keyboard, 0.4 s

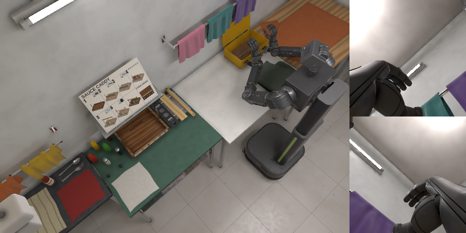R 534 1443 1500, -58 -42 70, 27 -91 -32, 40, tips 12 13 105, 18 66 105, 4 65 105, -11 66 102, -23 67 92. L 401 1442 1388, -58 -42 70, -27 91 32, 40, tips 13 -13 104, 18 -65 105, 3 -66 105, -10 -66 102, -23 -68 91. Base. Camera 1821, -9 87 48, 99 10 0

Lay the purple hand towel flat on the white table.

R> d1 w1 x1 L> d1 r1 w1 B 83 -63 0.0
